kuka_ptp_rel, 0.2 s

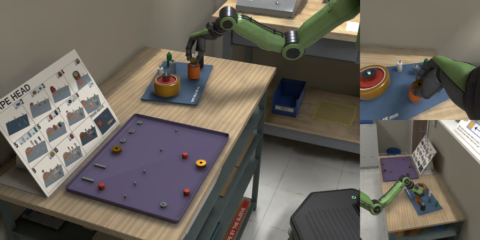R joints 31 22 90 -85 60, 639 -356 100, 29 18 -94, 52 -85 0, 25, tips 16 24 125, 24 63 126, 7 66 125, -10 43 56. Torso joints 687. Base. Camera 892 1365 918, -10 -84 -54, -99 12 -2

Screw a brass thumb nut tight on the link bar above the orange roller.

PTP_REL {A1 0.11, A2 -0.10, A3 -0.23, A4 0.09, A5 -0.08}
GRIP(29.4)
SET_thumb({thumb_x -0.2, thumb_y -4.9, thumb_z -0.1})
SET_index({index_x 0.6, index_y 4.0, index_z -0.1})
SET_middle({middle_x -0.1, middle_y 3.7, middle_z -0.1})
